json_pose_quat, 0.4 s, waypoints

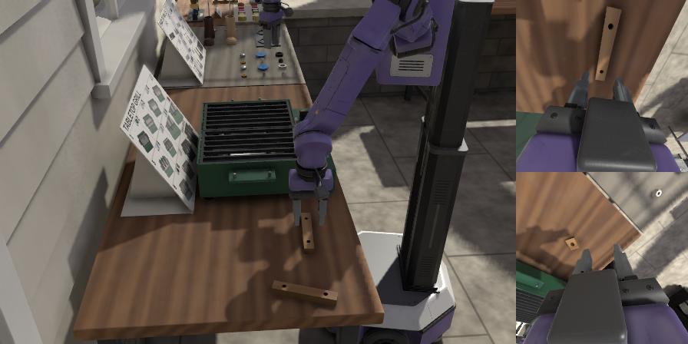R 478 -350 197, 0 0 -100, -48 -88 0, 42. L 289 557 82, 0 0 -100, -99 -11 0, 46. Base. Camera 265 1513 814, 12 -84 -53, -99 -13 -2
{"right": {"position": [0.478, -0.350, 0.197], "rotation": [0.001, -0.969, 0.246, -0.001], "gripper": 0.042}, "left": {"position": [0.289, 0.557, 0.082], "rotation": [0.001, -0.746, 0.666, 0.000], "gripper": 0.046}, "base": [0.000, 0.000, 0.000]}

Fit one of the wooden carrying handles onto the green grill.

{"right": {"position": [0.479, -0.350, 0.197]}, "left": {"position": [0.293, 0.520, 0.029], "rotation": [0.000, -0.746, 0.666, 0.000]}}
